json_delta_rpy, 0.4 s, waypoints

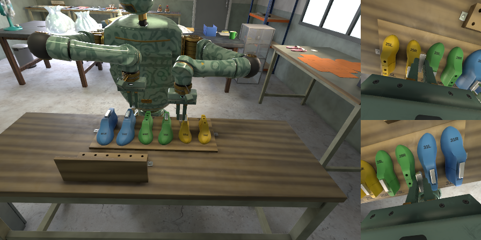R 380 -19 154, 0 0 -100, 0 -100 0, 13. L 438 186 135, 1 -1 -100, 0 -100 1, 13. Base. Camera 1116 157 590, -82 3 -57, 1 100 5

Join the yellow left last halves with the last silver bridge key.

{"right": {"position": {"x": -13.4, "y": 46.1, "z": -27.4}, "rotation": {"roll": 0.3, "pitch": -0.1, "yaw": 0.0}, "grip": 0.00}, "left": {"position": {"x": -61.6, "y": 99.8, "z": -9.8}, "rotation": {"roll": 0.3, "pitch": 0.6, "yaw": 0.0}, "grip": 0.00}, "base": {"forward": 0.0, "left": 0.1, "turn_left": 0.0}}
